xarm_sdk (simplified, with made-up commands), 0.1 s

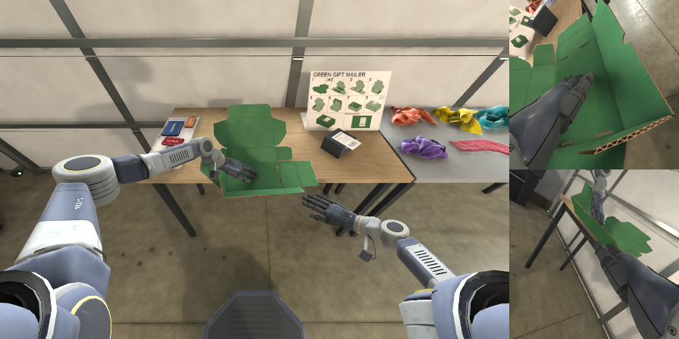R 420 -256 741, 28 34 -90, 56 70 44, 30, tips 55 104 74, 27 143 97, 4 154 102, -18 145 98, -39 123 85. L 579 95 778, -3 11 -99, -29 95 12, 32, tips 56 -104 75, 27 -144 96, 4 -157 96, -17 -146 96, -41 -124 83. Base. Head 0 49. Camera 110 0 1401, 66 0 -75, 0 -100 0
right.set_servo_cartesian([419.6, -255.7, 741.4, 153.6, 0.1, 140.9])
right.set_gripper_position(262)
right.move_thumb(55.4, 103.9, 74.0)
right.move_index(26.5, 143.3, 96.7)
right.move_middle(4.5, 153.7, 101.9)
right.move_ring(-17.6, 145.1, 97.6)
right.move_little(-39.4, 123.2, 85.1)
left.set_servo_cartesian([578.6, 95.4, 777.5, 173.3, 0.2, -162.9])
left.set_gripper_position(283)
left.move_thumb(55.9, -103.7, 74.7)
left.move_index(26.6, -144.4, 96.1)
left.move_middle(4.1, -157.0, 95.5)
left.move_ring(-17.5, -145.5, 96.4)
left.move_little(-40.5, -124.5, 83.4)
base.move(0.0, 0.0, 0.0)
head.move(0.0, 48.8)

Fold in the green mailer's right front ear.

right.set_servo_cartesian([418.5, -254.8, 739.1, 153.5, -0.1, 140.8])
right.set_gripper_position(257)
right.move_thumb(56.1, 103.5, 74.8)
right.move_index(26.7, 143.6, 96.4)
right.move_middle(4.2, 153.2, 102.2)
right.move_ring(-17.5, 144.6, 97.5)
left.set_servo_cartesian([577.4, 97.5, 773.8, 171.5, -0.2, -163.0])
left.set_gripper_position(248)
left.move_thumb(56.0, -103.8, 74.6)
left.move_index(27.0, -142.8, 97.6)
left.move_middle(4.1, -149.4, 105.0)
left.move_ring(-17.5, -144.4, 97.6)
left.move_little(-40.6, -124.3, 83.8)
base.move(0.1, 0.0, 0.0)
head.move(0.1, 48.8)
